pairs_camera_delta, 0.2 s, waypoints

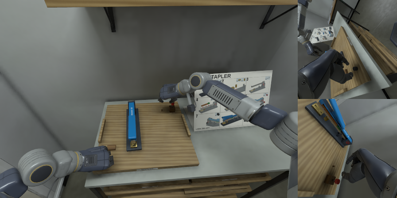R 93 13 708, 4 36 93, -100 -7 7, 17, tips 15 24 124, 15 69 125, 6 44 74, -10 40 66, -21 39 60. L -178 253 532, -6 39 92, -99 9 -11, 16, tips 15 -25 124, 15 -68 125, 6 -44 74, -10 -40 66, -22 -39 60. Base. Camera 611, 0 -75 -66

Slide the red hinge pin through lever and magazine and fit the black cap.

R: position x=+22 y=-9 z=+13 rotation rx=+2.4 ry=+1.8 rz=+0.9 grip=+1 thumb thumb_x=+0 thumb_y=+0 thumb_z=+0 index index_x=-1 index_y=+0 index_z=+0 middle middle_x=+0 middle_y=+0 middle_z=+0 ring ring_x=+1 ring_y=+0 ring_z=+0 little little_x=+0 little_y=+0 little_z=+0 | L: position x=+0 y=+0 z=+0 rotation rx=+0.0 ry=+0.0 rz=-0.1 grip=-1 thumb thumb_x=+0 thumb_y=+0 thumb_z=+1 index index_x=+0 index_y=+0 index_z=+0 ring ring_x=+0 ring_y=+0 ring_z=+0 little little_x=+0 little_y=+0 little_z=+0
